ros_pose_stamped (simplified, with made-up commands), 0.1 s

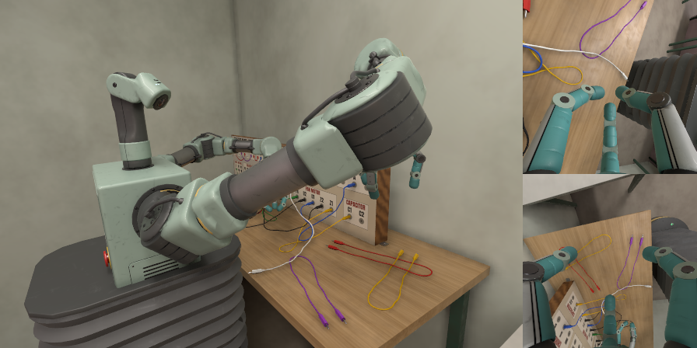R 448 -337 1150, 5 -5 -100, -74 67 -7, 96, tips 0 -56 147, 48 28 146, -48 28 146. L 448 88 980, -32 -53 -78, -40 -68 62, 19, tips 0 17 147, 15 -8 146, -15 -9 147. Base. Camera -65 -705 1330, 49 84 -24, 85 -52 -6
right_pose: {position: {x: 0.4480, y: -0.3366, z: 1.1501}, orientation: {x: -0.407, y: 0.913, z: -0.031, w: 0.012}}
right_gripper: {position: 0.0955}
right_thumb: {thumb_x: 0.0000, thumb_y: -0.0559, thumb_z: 0.1465}
right_index: {index_x: 0.0485, index_y: 0.0280, index_z: 0.1465}
right_middle: {middle_x: -0.0479, middle_y: 0.0278, middle_z: 0.1462}
left_pose: {position: {x: 0.4478, y: 0.0879, z: 0.9796}, orientation: {x: 0.911, y: -0.248, z: -0.089, w: 0.316}}
left_gripper: {position: 0.0187}
left_thumb: {thumb_x: 0.0000, thumb_y: 0.0175, thumb_z: 0.1467}
left_index: {index_x: 0.0146, index_y: -0.0084, index_z: 0.1465}
left_middle: {middle_x: -0.0154, middle_y: -0.0087, middle_z: 0.1467}
base: {forward: 0.0000, left: 0.0000, turn_left: 0.000}

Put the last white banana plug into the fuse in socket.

right_gripper: {position: 0.0957}
right_thumb: {thumb_x: 0.0000, thumb_y: -0.0565, thumb_z: 0.1463}
right_index: {index_x: 0.0486, index_y: 0.0279, index_z: 0.1464}
right_middle: {middle_x: -0.0483, middle_y: 0.0284, middle_z: 0.1463}
left_pose: {position: {x: 0.4255, y: 0.0666, z: 0.9663}, orientation: {x: 0.881, y: -0.347, z: -0.120, w: 0.300}}
left_gripper: {position: 0.0188}
left_thumb: {thumb_x: 0.0000, thumb_y: 0.0170, thumb_z: 0.1467}
left_index: {index_x: 0.0155, index_y: -0.0088, index_z: 0.1473}
left_middle: {middle_x: -0.0152, middle_y: -0.0085, middle_z: 0.1466}
base: {forward: 0.0002, left: 0.0000, turn_left: 0.000}
